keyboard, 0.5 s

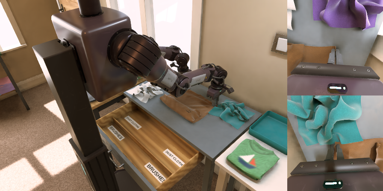R 338 799 946, 1 100 1, -79 2 -62, 8. L 183 799 1137, 2 100 2, 79 -2 61, 2. Base. Camera 1613, -6 59 80, 100 10 0

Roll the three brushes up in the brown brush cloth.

R> x1 L> d1
